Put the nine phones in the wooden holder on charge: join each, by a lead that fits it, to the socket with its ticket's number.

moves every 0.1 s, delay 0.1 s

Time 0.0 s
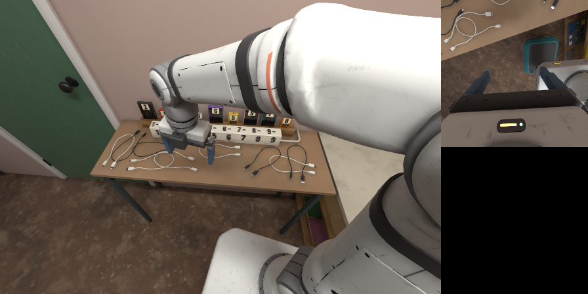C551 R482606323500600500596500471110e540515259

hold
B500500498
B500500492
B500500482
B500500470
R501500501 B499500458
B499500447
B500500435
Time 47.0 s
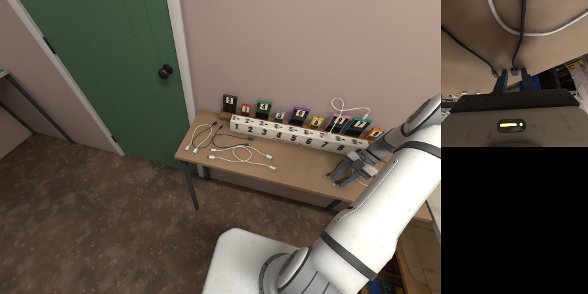C551 R625675339448581473547501412028e609561310

hold
hold
hold
hold
hold
R500490500503499496500
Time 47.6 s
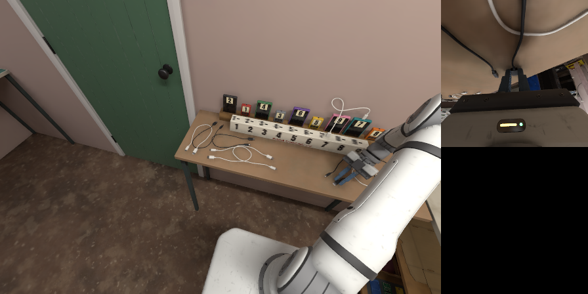C551 R625675339448581473547501412014e609561310

R499481501506498493500
R494475507509496489500
R489476513510494487500
R485478518511492486500
R484480518511492487500
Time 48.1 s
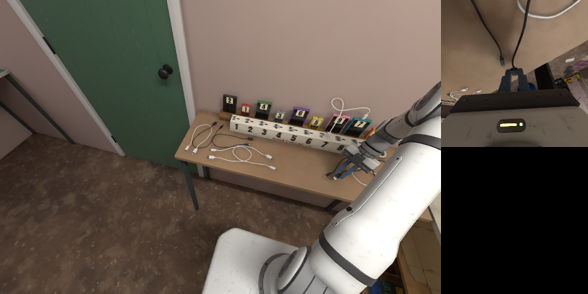C551 R622665342464592481554504416014e600548306

R484483518512492488500
R484486518512491488500
R483488518512491488500
R484489519512491488500
R484490519513491488500
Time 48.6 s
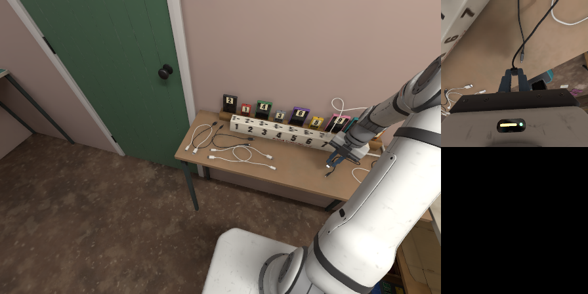C551 R614657352488599498567507426014e584535300

R483491519513491488500
R483490518513491489500
R483490518513491490500
R483491518514491490500
R483492518514491490500
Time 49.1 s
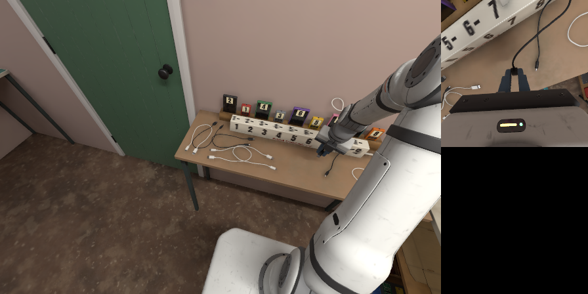C551 R605653362506598520580508440014e573528295

R483491519514491490500
R482490521514491490500
R482490522515491491500
R483490523515491491500
R484491525515491491500
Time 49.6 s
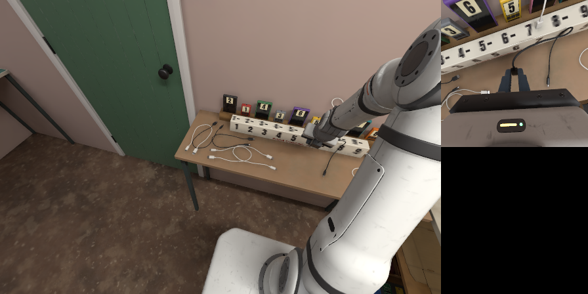C551 R596648372517587546590506456014e565524292

R483492528515491492500
R485495534516492492500
R490499537516493492500
R498506538515494493500
R505511535513496494500
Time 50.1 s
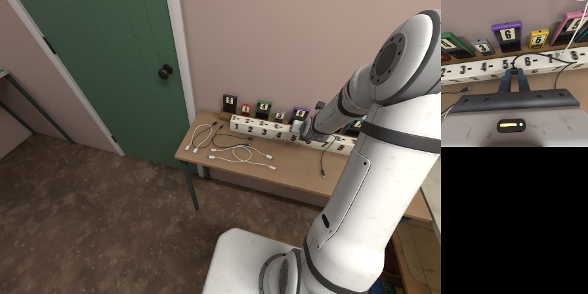C551 R590646389521568570595502470014e563527298

R507512525509498496500
R505511514505499498500
R503507506
R502505501
R501502500
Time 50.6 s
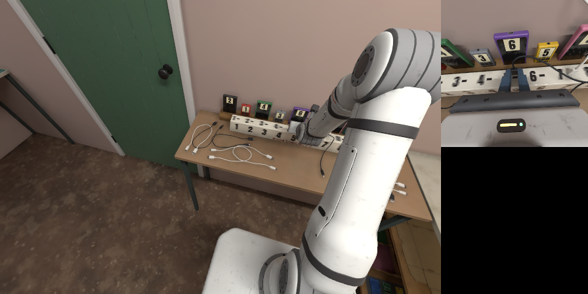C551 R592651398522558578596500473014e566535310

R500501499
hold
hold
hold
R500503500
R499505500
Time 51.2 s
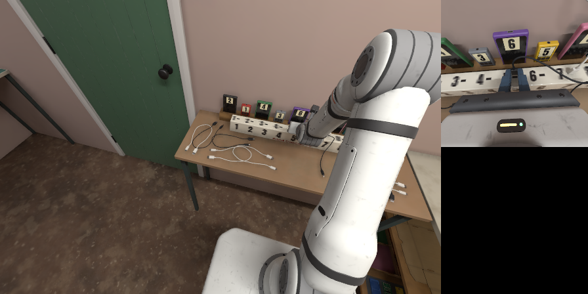C551 R592652398522559578596500473014e566535310

R499507500
R499506500
R500505500
R500505501
R500508500
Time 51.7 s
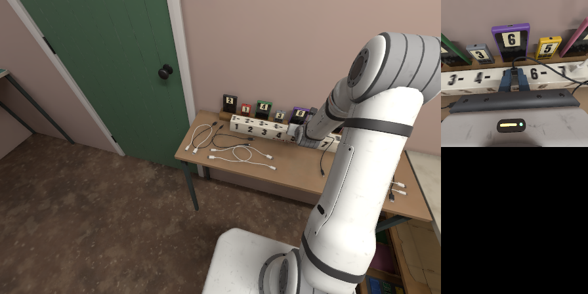C551 R592655398522558578596500473014e566537312

R500510500
R500511500
R500509500
R500507500
R500506500498500500500
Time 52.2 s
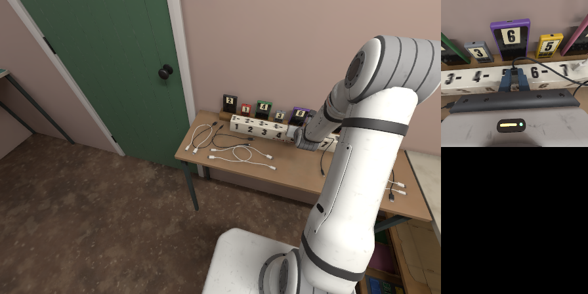C551 R592657399522557579596500473014e567539314

R500503500
R499499500
R499498500
hold
hold
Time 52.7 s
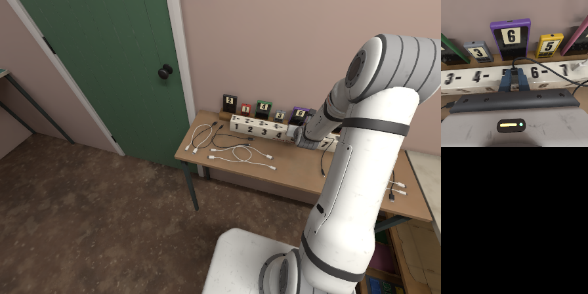C551 R592656398522559578596499473014e566538313

R499498499500500500515
R499498499501500500510
hold
hold
hold
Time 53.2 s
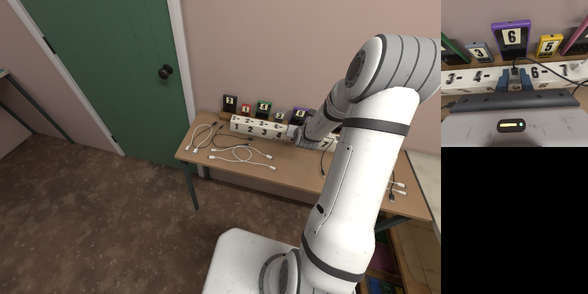C551 R592656398522558578596500473024e566538313

hold
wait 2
R498492490
R495484479499500500500
R494479467497501502500
R495481461494502504500
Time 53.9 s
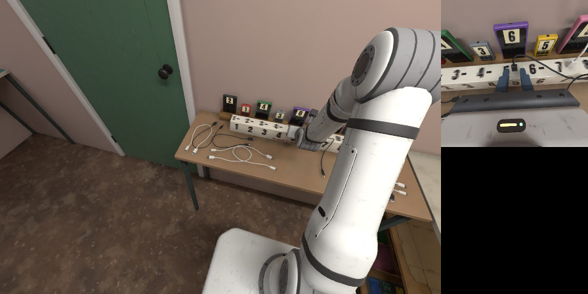C551 R590652392522559578596500473024e565535309

R503489464490505506500
R511498470486508507503
R516505478484509509500
R517507482484509510500
R517507483485510510496
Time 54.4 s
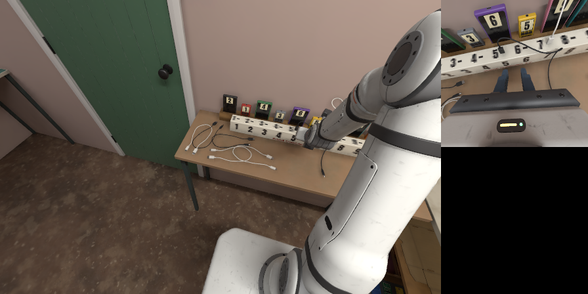C551 R594649376521576561592505462027e564526295

R517506485485510509500
R515505487487508509500
R514504489489507508500
R510503492492505506500
R506503495495503504500
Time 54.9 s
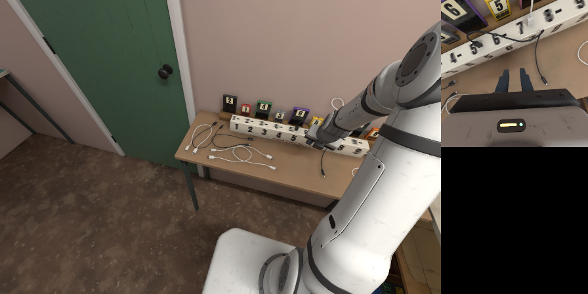C551 R601652370515591539584508447023e568526294

R502501498497502502500
hold
hold
R500500500
R501501500
R503502497497497500500
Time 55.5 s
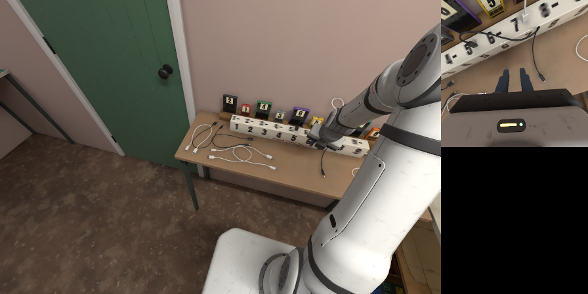C551 R602652369514593535583509445023e569526295

R505504494492495501500
R507505491488493501500
R508507490485491502500
R509506490485490502500
R508506491485489502500
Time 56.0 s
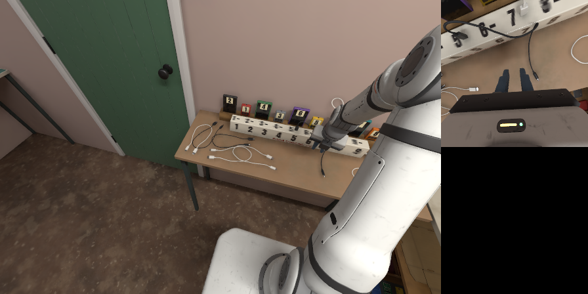C551 R605654366510597522588502452023e571529297

R507506491484489502500
R506506491484489503500
R506506492484490503500
R506506492484490503500
R506506493484490502500
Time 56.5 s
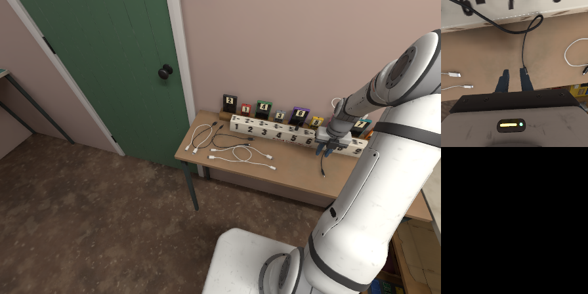C551 R609657361503600495596496471023e576535305

R506506494484490503500
R505506494484491503500
R505507494484491503500
R505509494484491504500
R505510494484491504500
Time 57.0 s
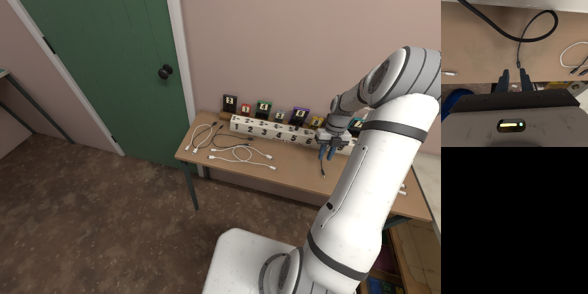C551 R612660358501595467599495489023e580544315

R504510496485493503500
R502509497487494503500
R501508498491495502500
R501506499494497501500
hold
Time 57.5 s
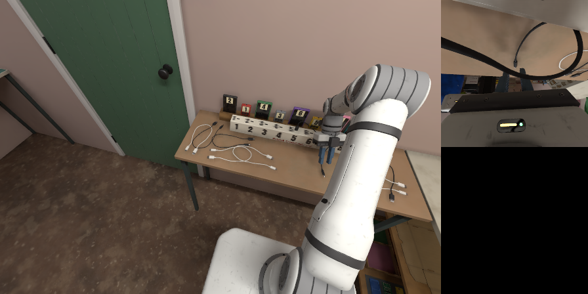C551 R614665356501584446600500503023e582556324

hold
hold
hold
hold
hold
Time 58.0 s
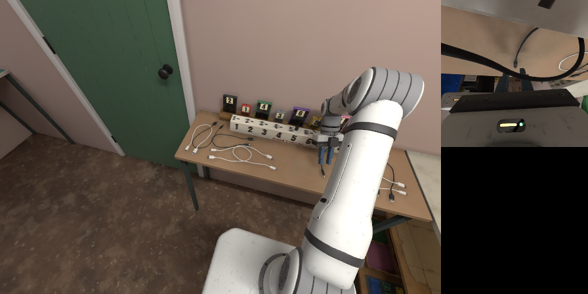C551 R614666356502583444600500503023e583557326

R502510489499504500500
R503520480497508500500
R503520483498507501500
R501513493
R499506498500500500500
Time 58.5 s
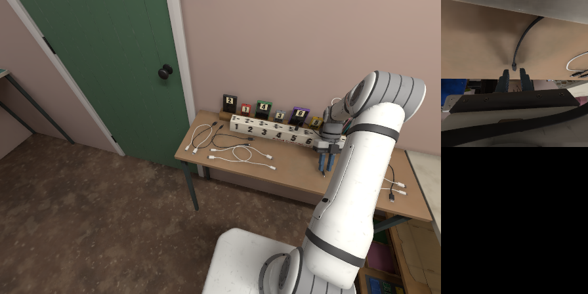C551 R615672351497581442600501496023e586560326

hold
hold
R500499500500500500486
hold
hold
R500500500
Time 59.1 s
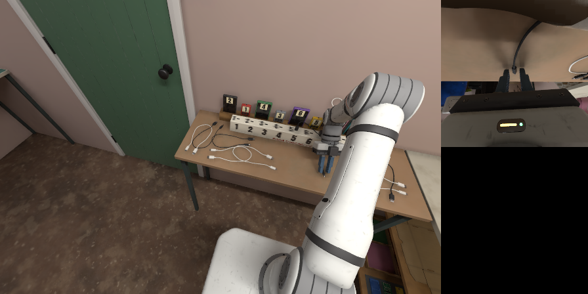C551 R615673350497581442600501496017e586560326

hold
hold
hold
R500503500
R500506500
R500507500
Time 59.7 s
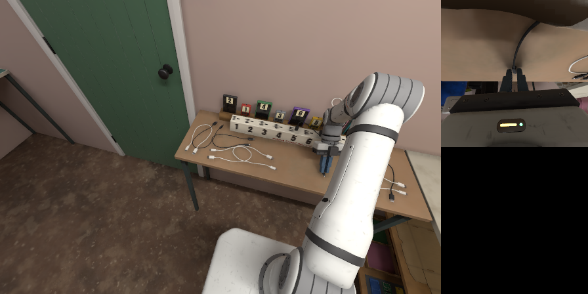C551 R615673350497581442600501496010e586561326

hold
R500500500
R500498500500500500497
R500497500
R500498499500500500497
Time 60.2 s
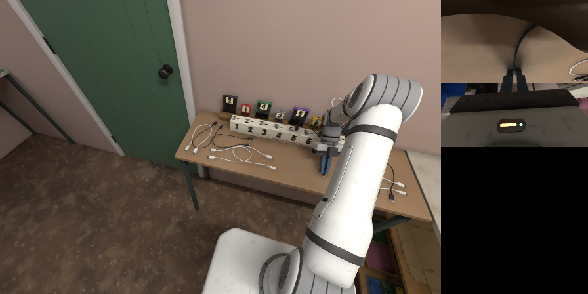C551 R615675350497581441600501496009e586561327

hold
hold
hold
R500494500506501501500
R500489501513501502500
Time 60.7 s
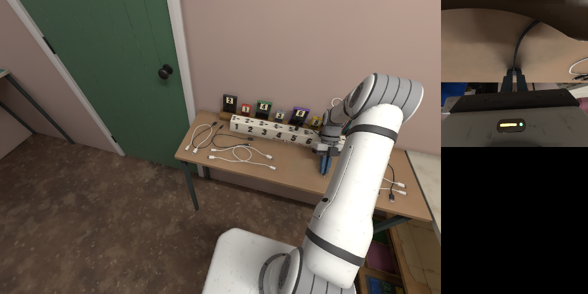C551 R615674350497581442600501496008e586561326

R500485501519501503500
R500485502522501503500
R500485505524501501500
R500485506525501499500
R499485507525500497500
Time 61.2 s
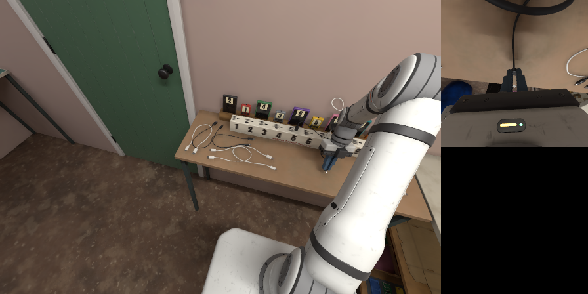C551 R615667352493597475600506495008e585545313

R500486508524500496500
R499486510524499493500
R499486512523499491500
R499485513522499489500
R500485514521499487500
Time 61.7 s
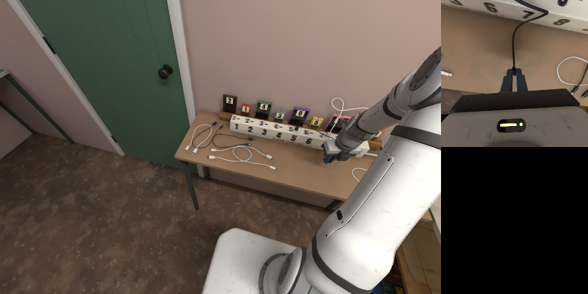C551 R614660357504598517600496497008e579532299

R500484516519499485500
R499484518518499483500
R498484521518500482500
R499482523517500482500
R499478529517501483500
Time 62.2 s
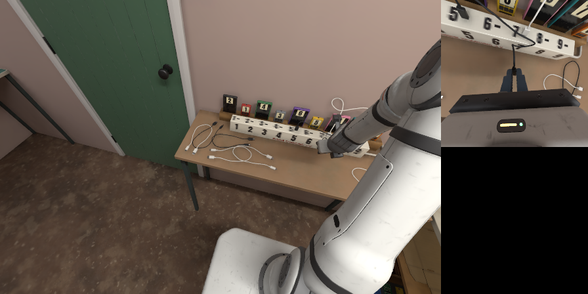C551 R614652366530582548595469493008e572526293

R498475534519501485500
R497473539521501493500
R498471542522500501500
R500473541520500509500
R500478540516499515500
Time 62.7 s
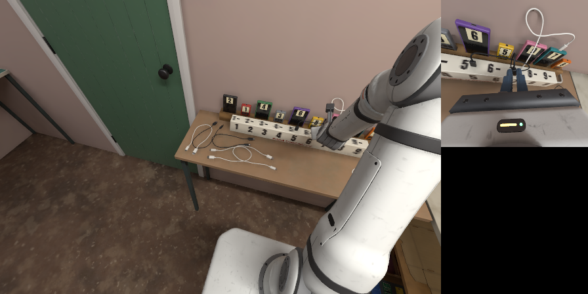C551 R613639385541556572590462478008e568527297

R502485539511499517500
R505493538507499517500
R506505532503500516500
R507512525500501514500
R507513515498502510500
